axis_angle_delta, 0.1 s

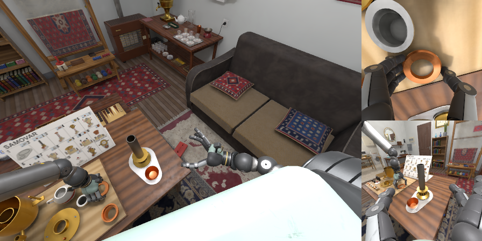R 376 -154 288, 58 81 -8, 82 -58 1, 118, tips 0 -69 145, 23 102 129, 0 67 147, -23 102 129. L 436 333 25, -1 -1 -100, 100 -9 -1, 80, tips 0 50 145, 23 -42 146, 0 -48 147, -23 -43 147. Base. Head -19 53. Camera 119 -28 877, 57 -20 -79, -33 -94 0

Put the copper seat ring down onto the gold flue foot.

right position: 1.0 1.3 -0.6; gripper: 11.8; thumb: 0.0 0.0 0.0; index: 0.0 0.0 0.0; middle: 0.0 0.0 0.0; ring: 0.0 0.0 0.0
left position: 0.0 0.0 1.1; rotation: -0.22 -0.97 -0.08 0.3; gripper: 6.4; thumb: 0.0 -1.7 -0.2; index: 0.0 0.9 -0.1; middle: 0.0 1.6 -0.1; ring: 0.0 1.0 -0.1
base: 0.0 0.0 0.0
